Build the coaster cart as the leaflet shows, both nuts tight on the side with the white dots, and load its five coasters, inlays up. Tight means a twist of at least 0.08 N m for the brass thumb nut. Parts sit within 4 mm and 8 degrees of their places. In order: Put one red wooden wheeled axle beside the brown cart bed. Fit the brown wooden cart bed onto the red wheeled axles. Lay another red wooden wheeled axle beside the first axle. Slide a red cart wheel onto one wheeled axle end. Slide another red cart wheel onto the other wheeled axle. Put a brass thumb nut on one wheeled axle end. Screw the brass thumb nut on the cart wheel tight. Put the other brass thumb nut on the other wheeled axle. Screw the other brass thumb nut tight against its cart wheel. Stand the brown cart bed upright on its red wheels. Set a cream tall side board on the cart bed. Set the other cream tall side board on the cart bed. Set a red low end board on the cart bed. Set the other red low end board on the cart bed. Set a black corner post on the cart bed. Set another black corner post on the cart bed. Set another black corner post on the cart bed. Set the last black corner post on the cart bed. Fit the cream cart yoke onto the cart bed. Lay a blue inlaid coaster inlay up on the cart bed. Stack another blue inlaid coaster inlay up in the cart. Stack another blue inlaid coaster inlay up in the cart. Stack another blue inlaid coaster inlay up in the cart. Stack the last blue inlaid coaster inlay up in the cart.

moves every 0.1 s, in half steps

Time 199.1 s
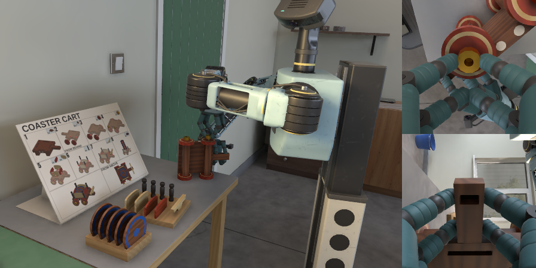C517 R525615562523500403500400500019t518483630i519518630m481518630r481483630e562557626 L515591557500600498421501561016t519516630i519484631m481495627r481506627e505538482

L514502478500644500500
L511502476500644500500
L505502474500644500500
L501502474498646499500
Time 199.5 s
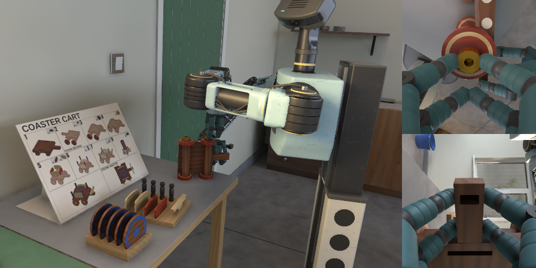C517 R525615562523500403500400500019t518483630i519518630m481518630r481483630e562557625 L517591554498600498484501599016t519516630i519484631m481495627r481506627e503538479

L495502475499646497500
L491502477499646497500
L486502481501644498500
L482502483500644500500
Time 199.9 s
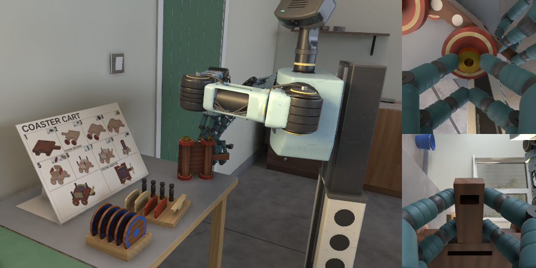C517 R525615562523500403500400500019t518483630i519518630m481518630r481483630e562557625 L515591549498600500573501569016t519516630i519484631m481495627r481506627e501538474

L479502488500644500500
L478502493500646500500
L478502497500646500500
L479502503500646500500
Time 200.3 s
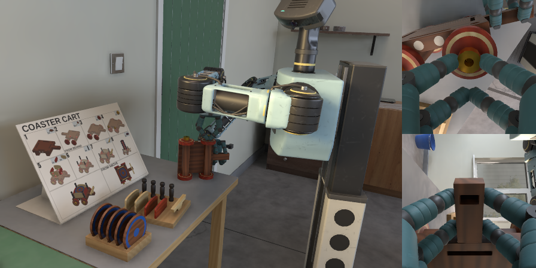C517 R525615562523500403500400500019t518483630i519518630m481518630r481483630e562557626 L511591548499600502599502489016t519516630i519484631m481495627r481506627e500539471

L480502508500646500500
L482502512500644500500
L486502517500644500500
L491502518500636500500t500489497i500519492m500509496r500491496
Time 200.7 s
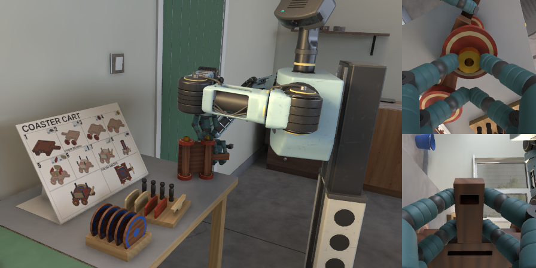C517 R525615562523500403500400500019t518483630i519518630m481518630r481483630e562557626 L508591550501600502556501417016t519516630i519484631m481495627r481506627e500540473

L496502514500598500500t500496499i500507498m500503499r500497499
Lt500501500i500499500m500499500r500501500
Lt500503500i500497500m500497500r500503500
Ri500460473r500540472 Lt500504500i500495500m500495500r500505500
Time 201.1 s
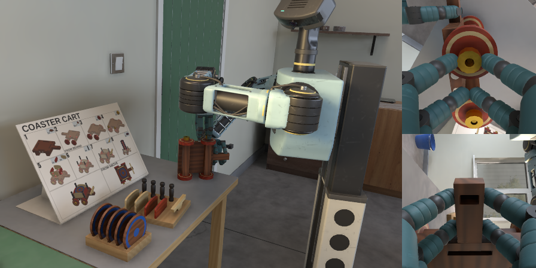C517 R525615562523500403500400500019t518483630i519518630m481518630r481483630e562557626 L507591552502600502516501401020t519519631i519482631m481493628r481508628e501540475

Lt500508500i500492500m500487502r500512502
Lt500506500i500494500m500486503r500513503
Lt500503500i500497500m500488503r500511503
L502498497500494500500m500492502r500507502
